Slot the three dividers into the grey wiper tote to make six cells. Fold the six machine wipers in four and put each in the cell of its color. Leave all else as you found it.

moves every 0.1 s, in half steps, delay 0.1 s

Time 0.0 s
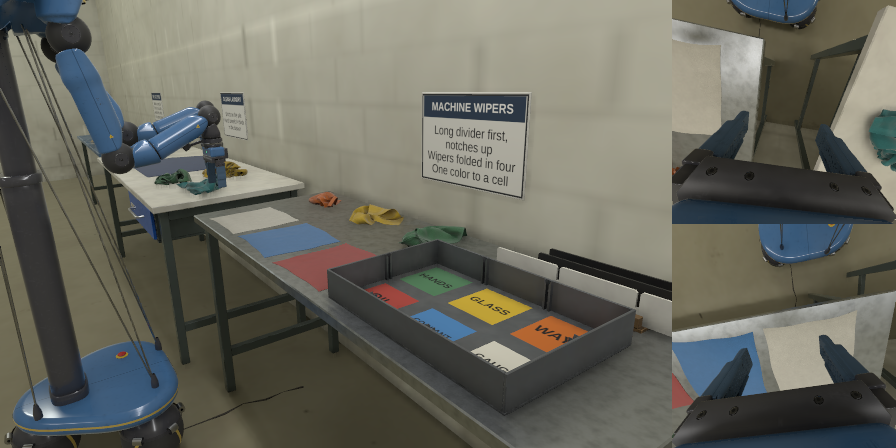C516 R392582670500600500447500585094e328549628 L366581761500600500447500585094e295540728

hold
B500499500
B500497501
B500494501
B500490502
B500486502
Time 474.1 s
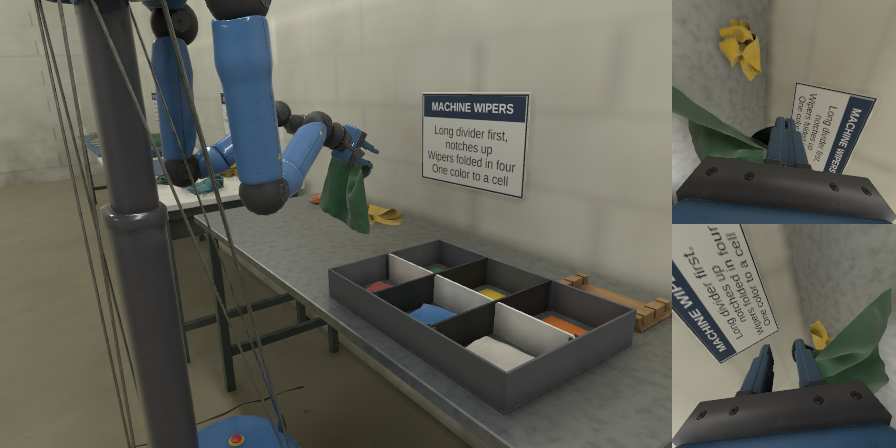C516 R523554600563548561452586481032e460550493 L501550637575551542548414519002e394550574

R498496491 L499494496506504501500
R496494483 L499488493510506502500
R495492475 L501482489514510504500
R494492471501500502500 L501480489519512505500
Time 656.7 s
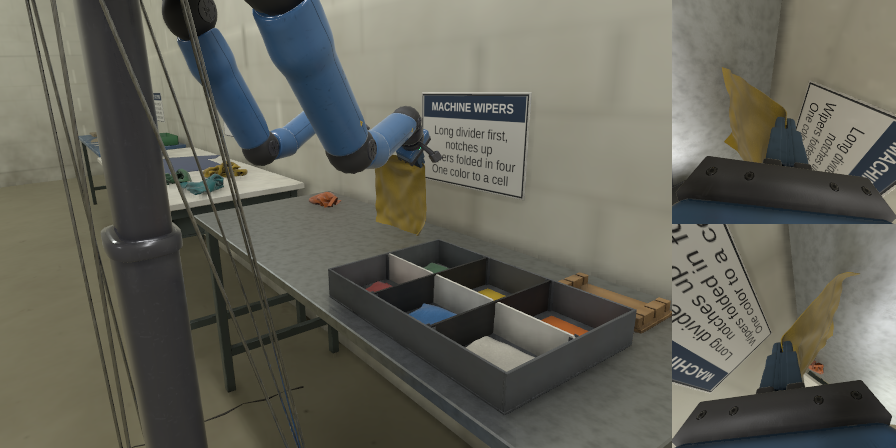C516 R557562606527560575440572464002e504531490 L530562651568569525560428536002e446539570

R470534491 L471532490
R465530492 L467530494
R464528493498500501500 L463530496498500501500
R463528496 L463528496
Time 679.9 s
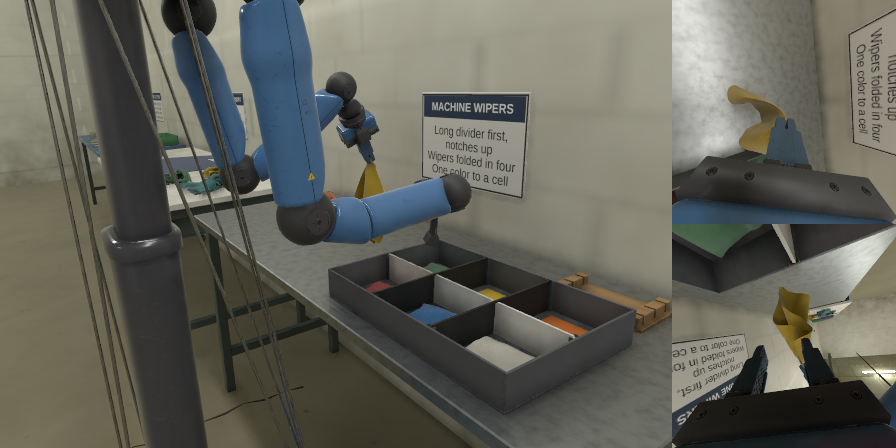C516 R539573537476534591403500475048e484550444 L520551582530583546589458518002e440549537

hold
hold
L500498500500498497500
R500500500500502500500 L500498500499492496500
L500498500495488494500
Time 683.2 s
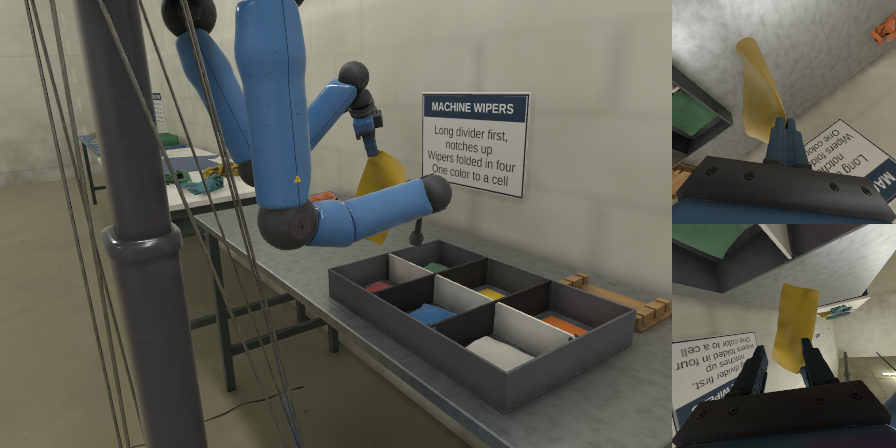C516 R537573538488534593401500487048e477551439 L523548585521587544510454588002e450546541

hold
hold
hold
hold
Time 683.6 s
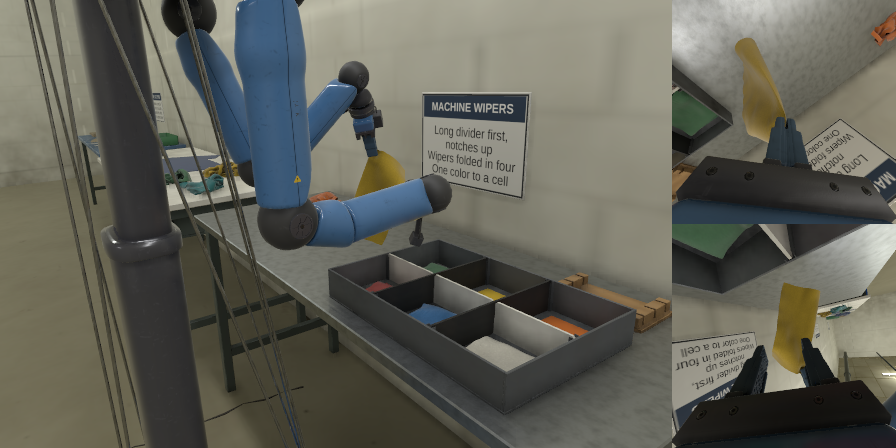C516 R537573538488534593401500487048e477551439 L523548585521587544510454588002e450546541

hold
hold
hold
R498498501500500500478 L499500498500504500500
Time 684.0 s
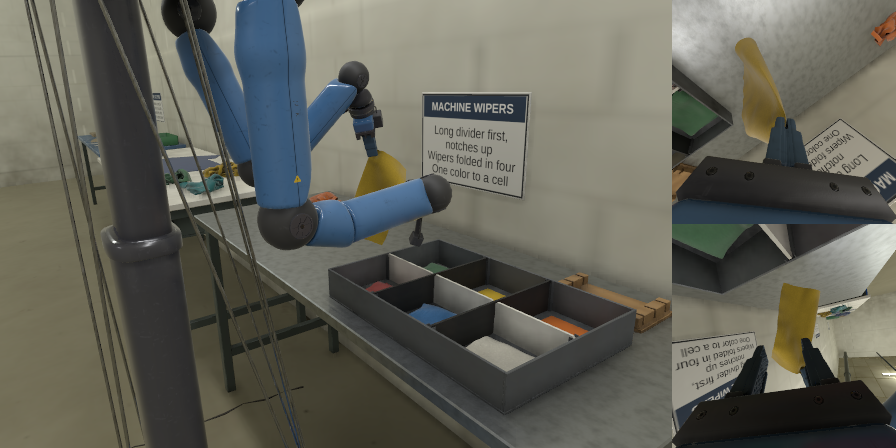C516 R537573538488534593401500487048e477551439 L523548585521587544510454588002e450546541

L499498498500510500500
R500500503500498500500 L498498501500514500500
R500500503500496500500 L498498501500518500500
R501500504500494500500 L497496500500524500500
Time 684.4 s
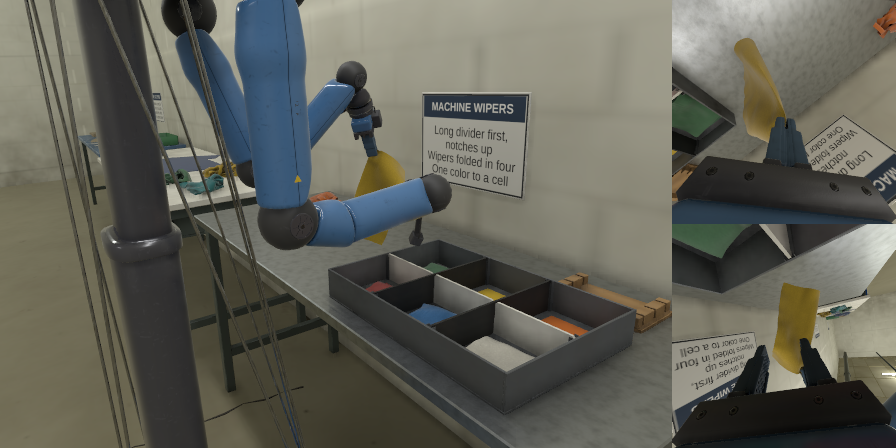C516 R537573538487534593401500486030e478551440 L522548585524588542518454587002e448547541

R502498506502494499500 L497496500500528500500
R501498507503496500500 L497498500500530500500
R499500506501496502500 L497498500498532501500
R499500506500494500500 L496496498498532501500
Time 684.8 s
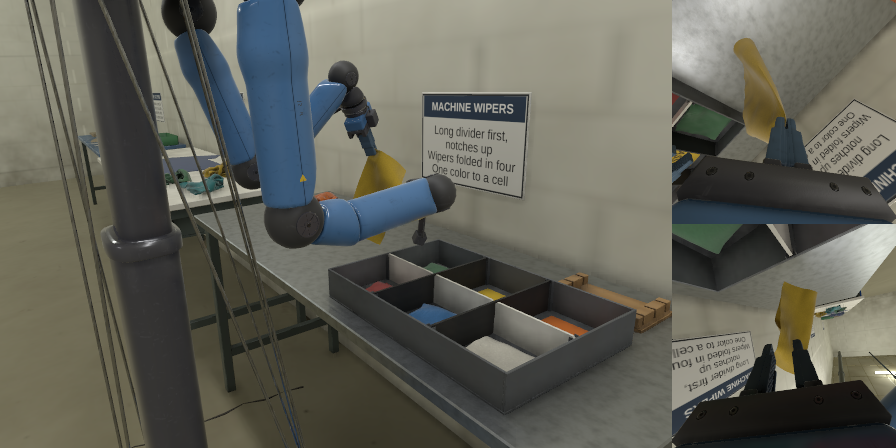C516 R537573540483533593402500482026e480551441 L522548585533588535536454581002e445547542

R501500507500494500500 L496496498500530500500
R501500507500494500500 L497498500500530500500
R499500506500494500500 L497498500498530501500
R499498506503494500500 L496496498498530501500
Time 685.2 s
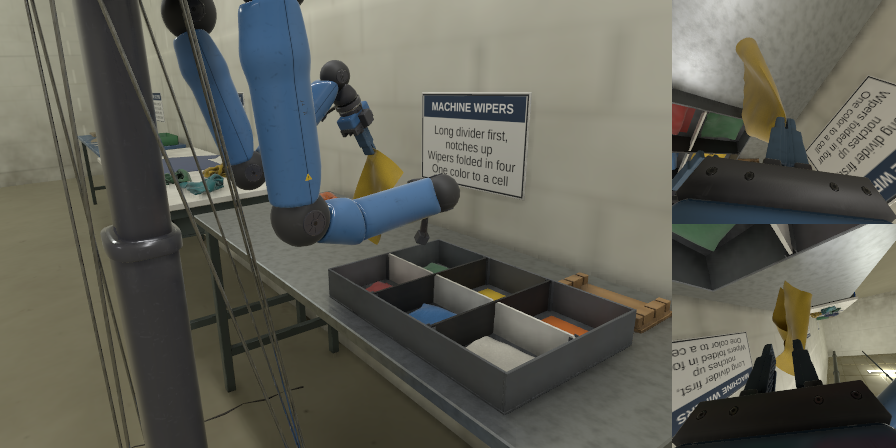C516 R537573541479533592403500478026e483551443 L521547585540588526555455570002e443548543

R499498506503494500500 L496496498498532501500
R501500504500496500500 L494498499500532500500
R502500506500496500500 L494498499500530500500
R501500507500494500500 L495496497498530501500
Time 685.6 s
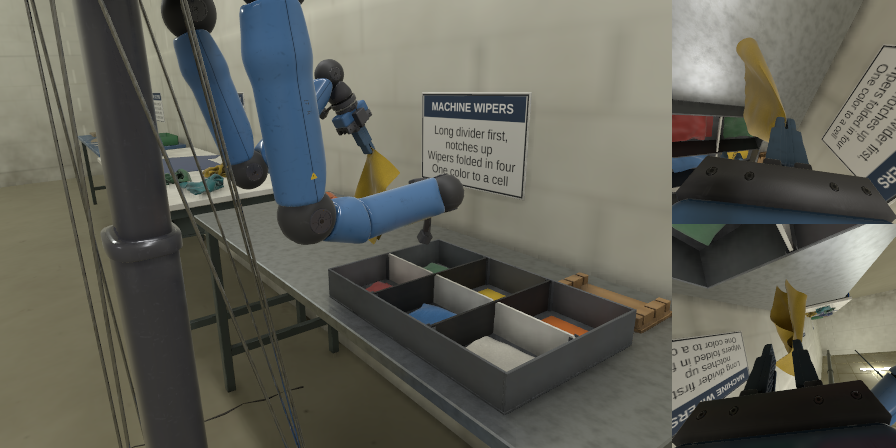C516 R537573542475532592403500474026e485550445 L520546584544588516570455556002e443548545

R499500506500494500500 L495496497500530503500
R501500504501496502500 L496498498501526502500
R501498504501496502500 L496498501500522500500
R500498503 L497498500498516501500
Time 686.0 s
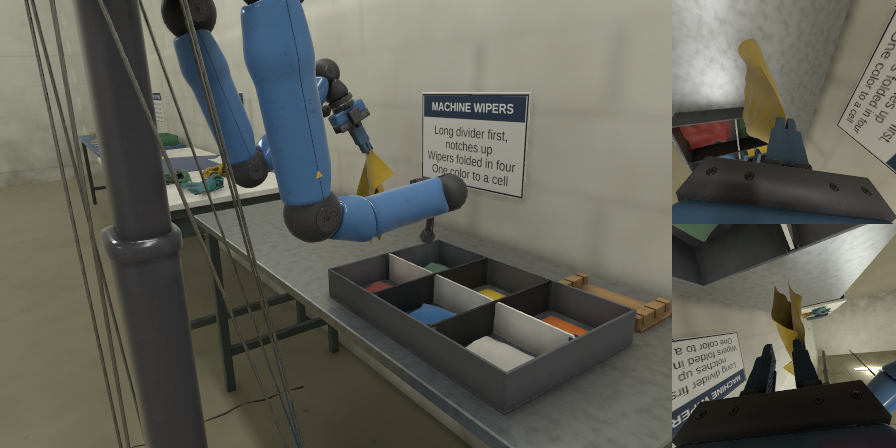C516 R537573544471531591405500470026e488550446 L519546584545589506581456540002e443547547

R498498501500498500500 L497498500498510501500
R500500500 L499498498500506500500
hold
hold
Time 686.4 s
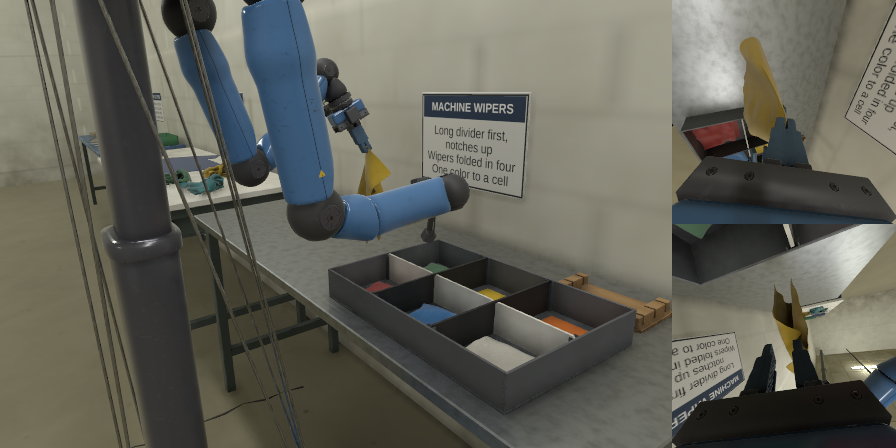C516 R537573544470531590405500469026e488550447 L519546584545589502583457534002e444547548

hold
hold
hold
hold
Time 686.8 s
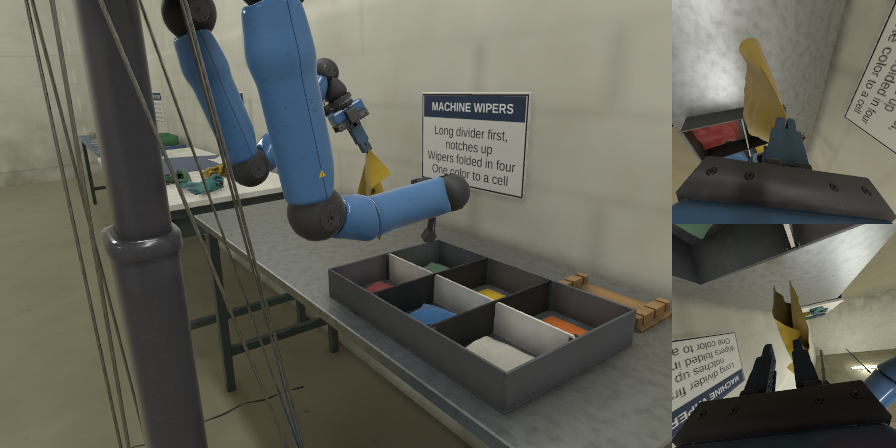C516 R537573544470531590405500469026e488550447 L519546584546589502583456534002e444547548

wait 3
B499501500
B496505500
B491510500
B486515500
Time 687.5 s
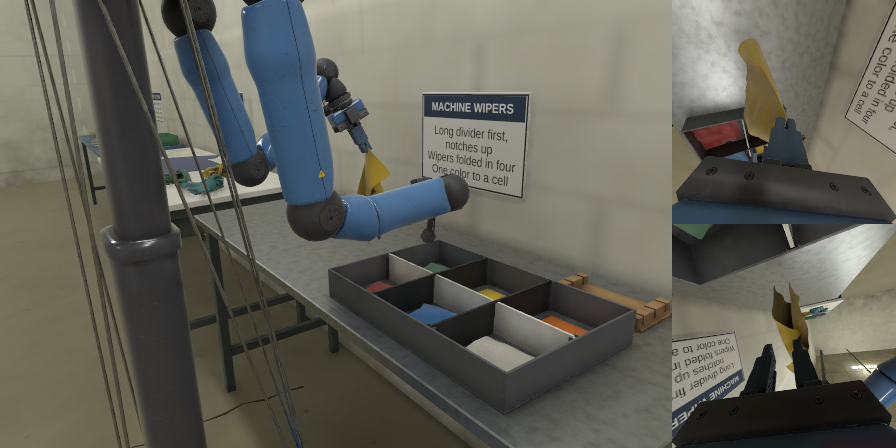C516 R536573544470531590405499469026e485550448 L518546584545589502583457534002e441547549

L491498502 B482520500
B478524501
B475528501
B472531500
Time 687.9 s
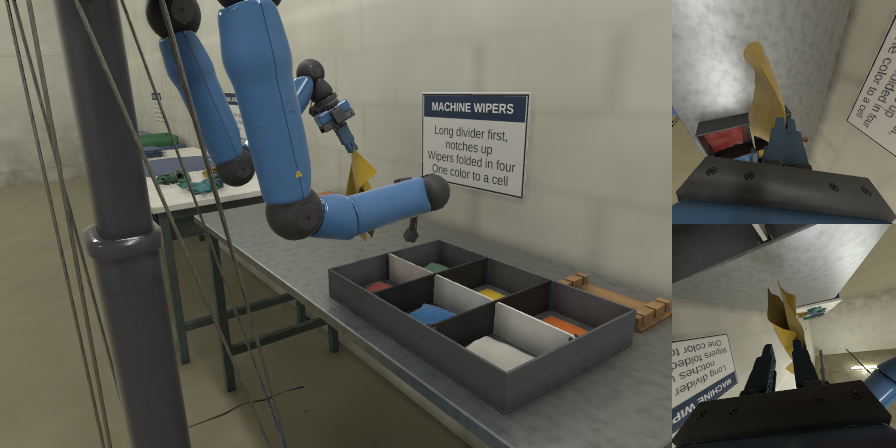C516 R523573548470531590405500469026e472550452 L505546588545589502583457534002e428547553

B470534500
B468535500
B467537501
B466538501
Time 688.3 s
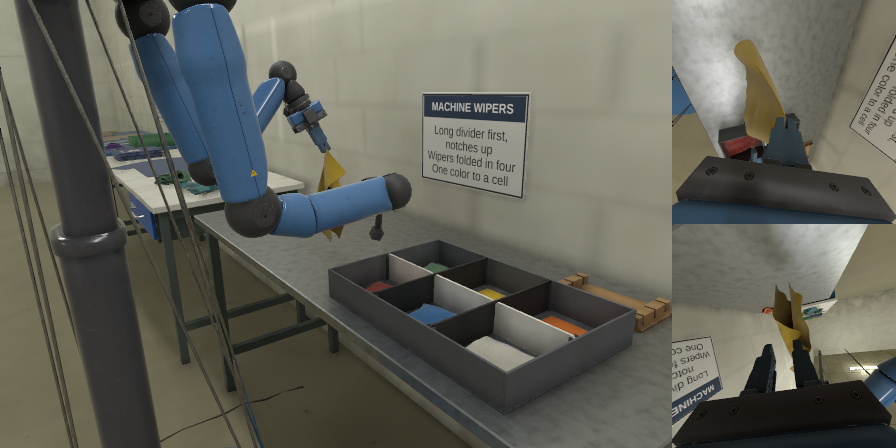C516 R504573554470531590405500469026e452550458 L485546594545589502583457534002e407547559

B465538500
B466537500
B467536501
B469534501
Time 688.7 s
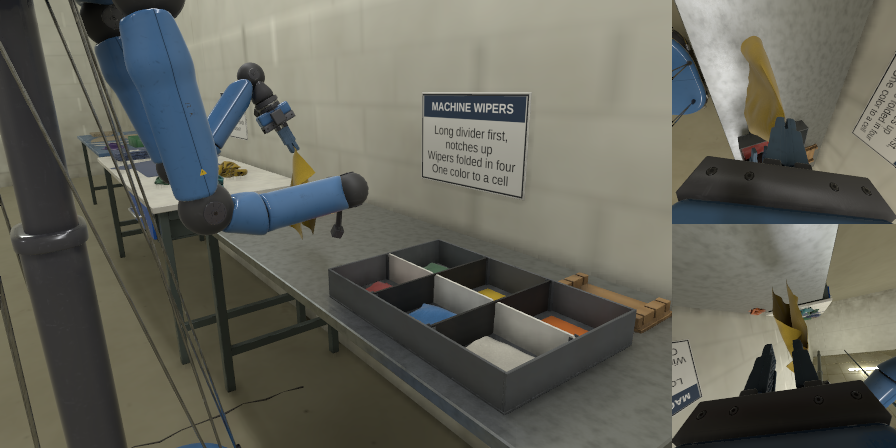C516 R482573561470531590405500468026e430550464 L463546601546589502583456534002e386547565

B472532500
B475528500
B478524500
B482520500
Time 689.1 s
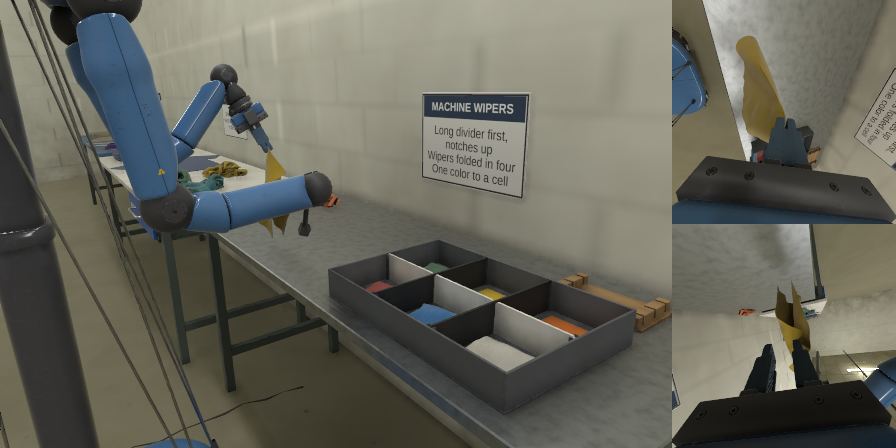C516 R464573566470531590405500468026e414550469 L445546606546589502583456535002e369547570

B486516500
B490511500
B494506500
hold
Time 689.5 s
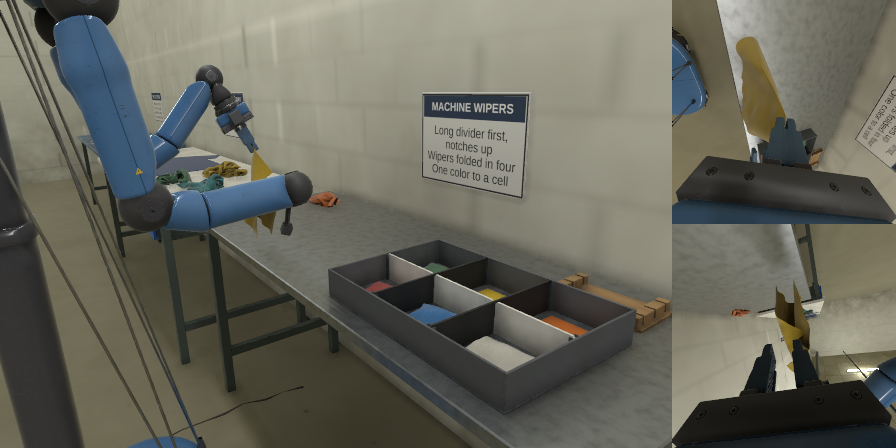C516 R456573569470531590405500468026e407550471 L437546608546589502583456534002e362547572

hold
hold
hold
hold
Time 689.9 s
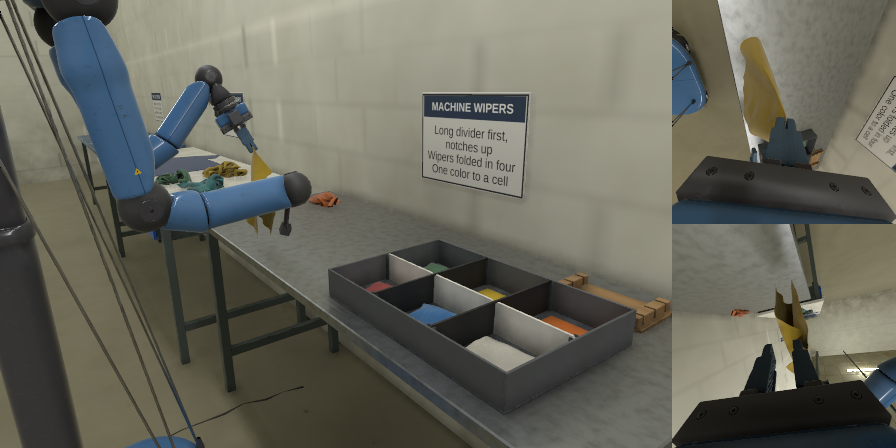C516 R456573568470531590405500468026e407550471 L438546608545589503583457534002e362547572

hold
hold
hold
hold
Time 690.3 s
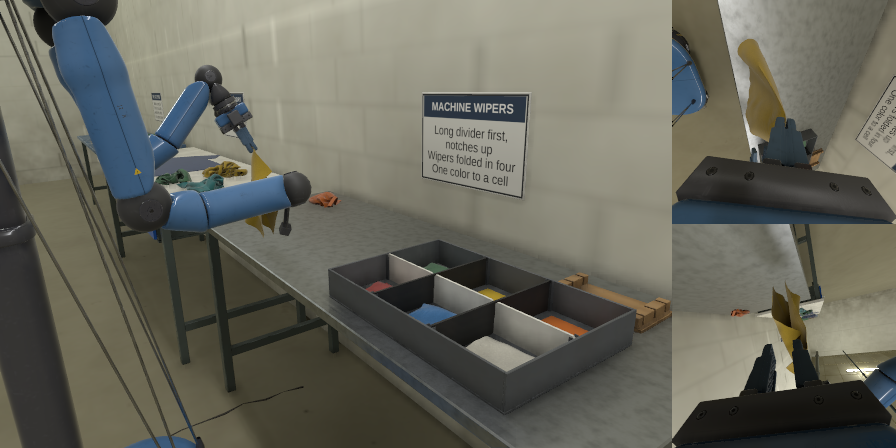C516 R456573569470531590405500468026e407550471 L437546608546589502583456534002e362547572

hold
hold
hold
hold
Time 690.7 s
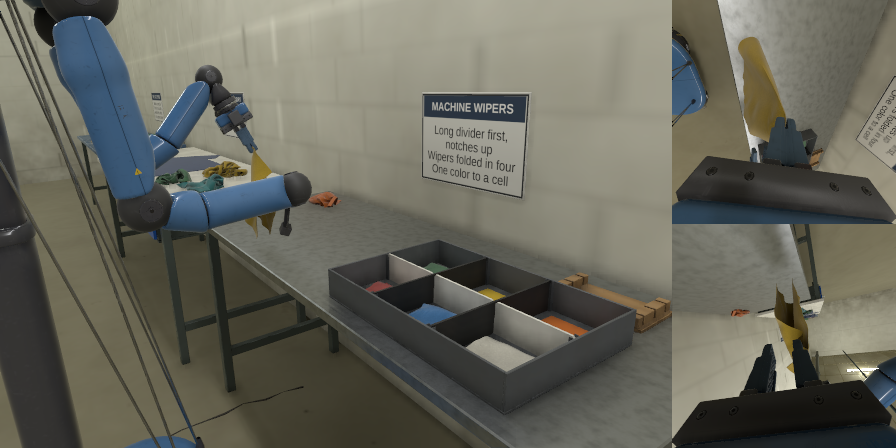C516 R456573568470531590405500468026e407550471 L437546608545589502583457534002e362547572

hold
hold
hold
hold
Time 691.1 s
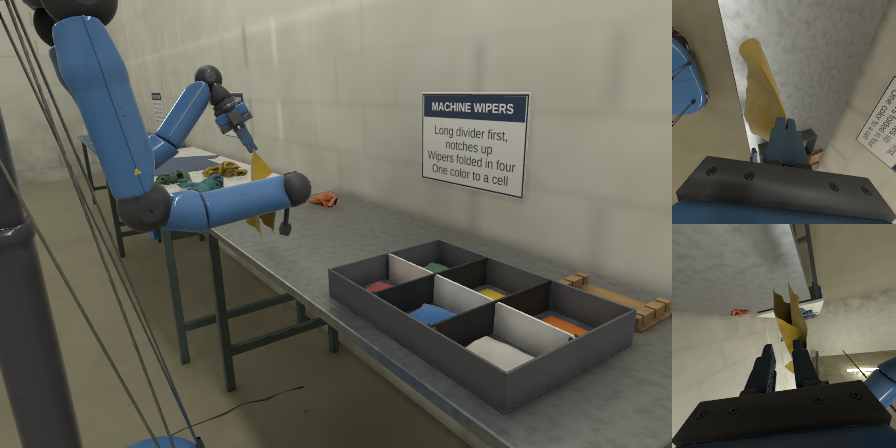C516 R456573568470531590405500468026e407550471 L437546608546589502583456534002e362547572

hold
hold
hold
hold
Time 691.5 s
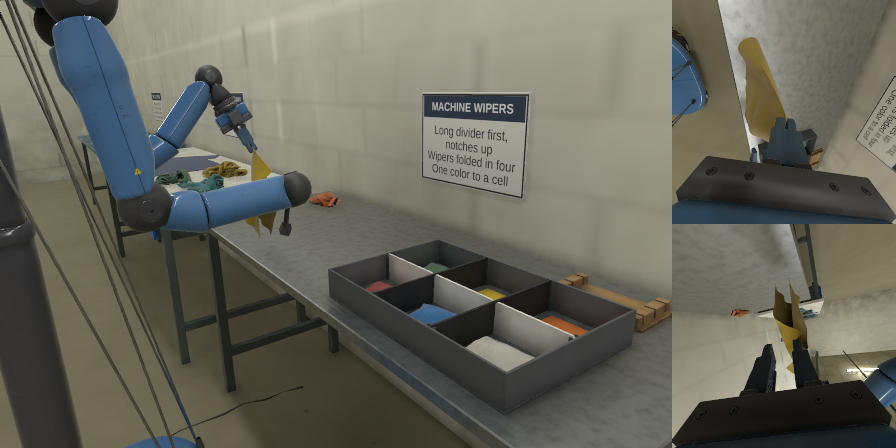C516 R456573568470531590405500468026e407550471 L437546608546589502583456534002e362547572

hold
hold
hold
hold
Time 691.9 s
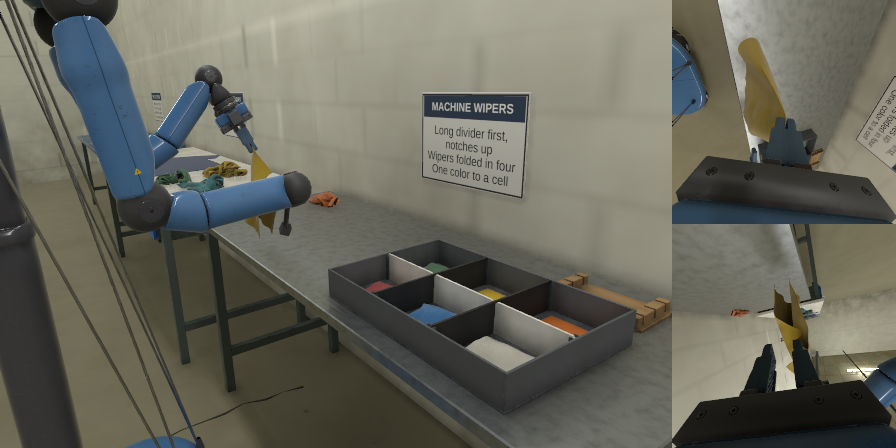C516 R456573568470531590405500468026e407550471 L437546608546589502583457534002e362547572

hold
hold
hold
hold
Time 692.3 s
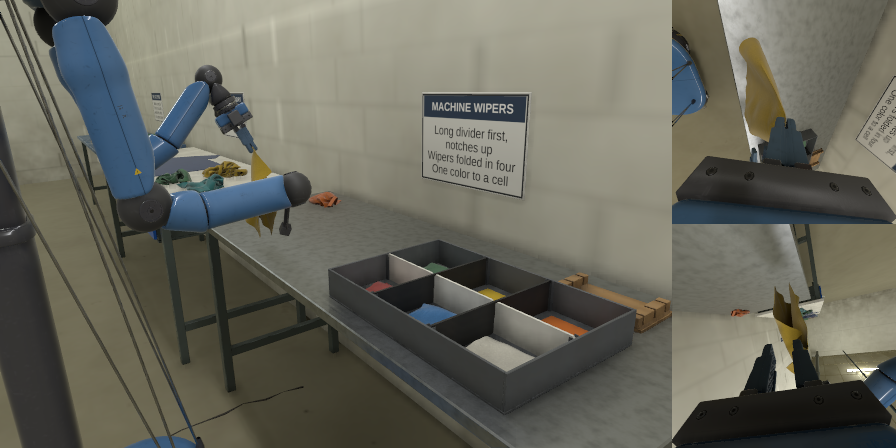C516 R456573568470531590405500468026e407550471 L437546608546589502583456534002e362547572

hold
hold
hold
hold
hold
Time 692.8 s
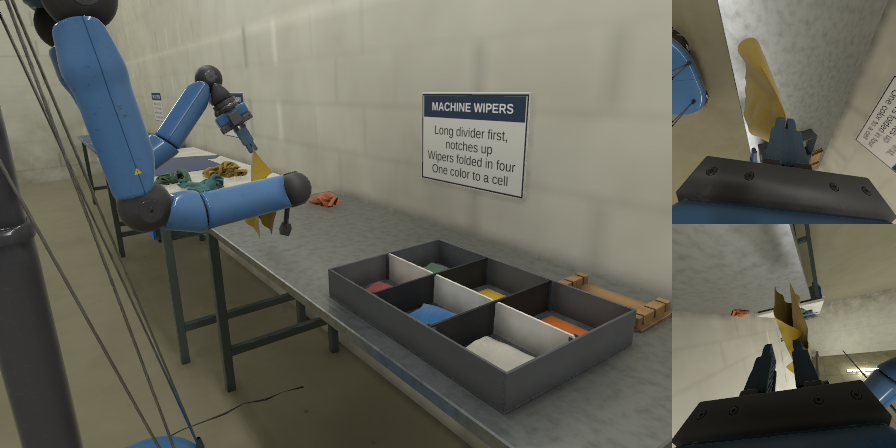C516 R456573568470531590405500468026e407550471 L437546608546589502583456534002e362547572

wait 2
R499502496499502496516 L498500494
R498504488497502493500 L494502489503502500500
R497506484496504488500 L490504482
R496510480493506482500 L488504476503502500500
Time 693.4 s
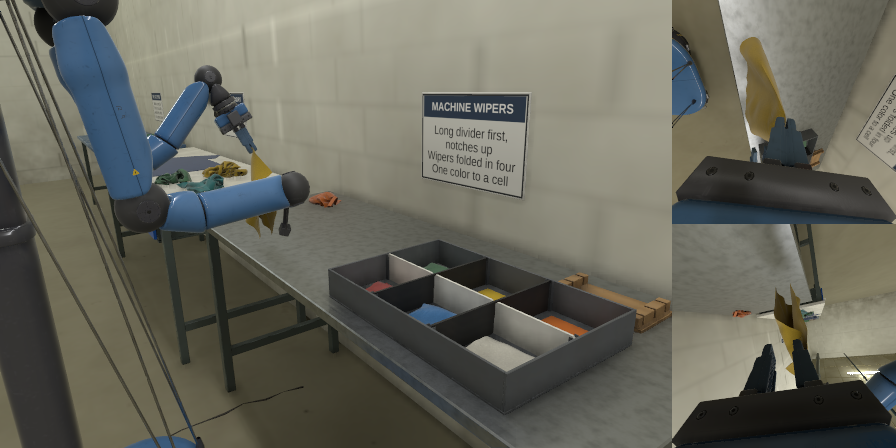C516 R456574567472534590405503469040e405550469 L436546607545589503584456533002e361547570

R496514473492508478500 L486506470504504499500
R495514468491508476500 L484508467506504501500
R495514468490510475500 L482508465506504501500
R496516467489510473500 L482506465506504501500
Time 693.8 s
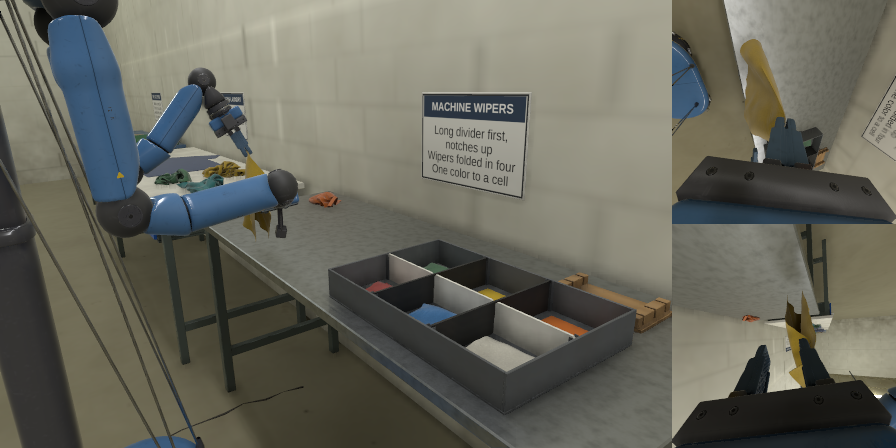C516 R455577561484543589405517475042e396551464 L433548600545589505584455530002e355549565

R496516467489510473500 L482508465506504501500
R496516467490508475500 L484510464506504501500
R496516467490508475500 L484508464506504501500
R496516467490510472500 L484508464504504499500
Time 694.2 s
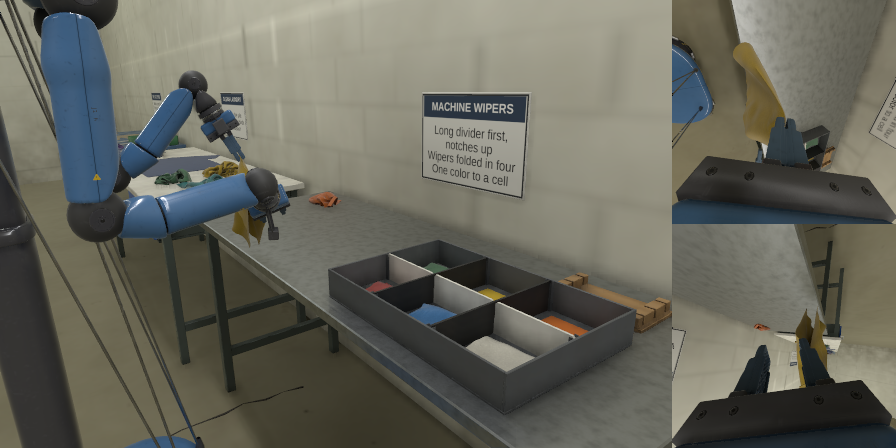C516 R454581553500552585408534479042e387550457 L429550592545589508585454525002e348550560

R493516469490510472500 L484512467504504499500
R492518471490510475500 L486514470506504501500
R490520475488510476500 L491518474508504501500
R486524480487508474500 L494522477508504501500
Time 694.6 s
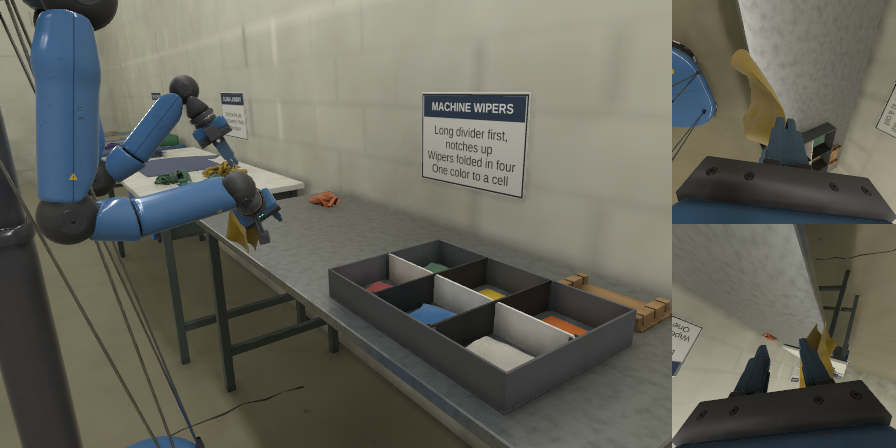C516 R453585547517557580416551482042e378547450 L426553585545588511586453521002e340551556

R482528484485506476500 L498530481506504501500
R479530486485508476500 L500534484506504501500
R477532488485508476500 L503534487508504501500
R476532489485506476500 L503536487508502501500
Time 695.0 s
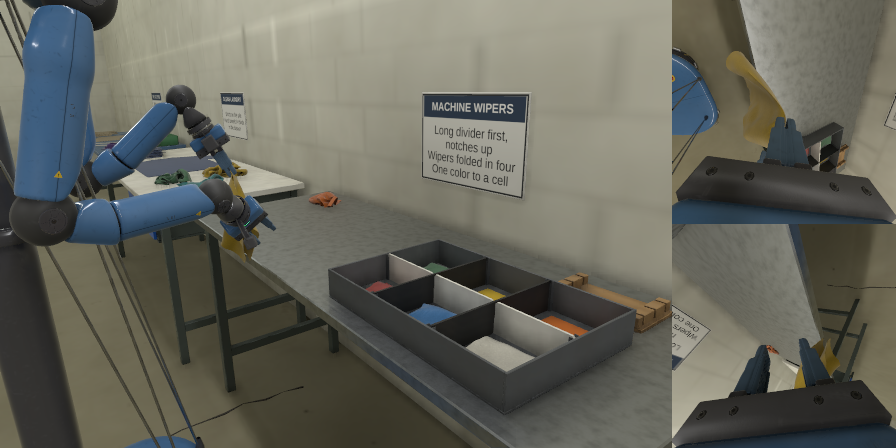C516 R448591543533561572426564480042e377545440 L426559581545588514587453516002e334550555

R477530490485506476500 L503536487507502502500
R478530489485508476500 L504536489507504502500
R478530489485508476500 L504536489508504501500
R477530490485506476500 L504536489508504501500
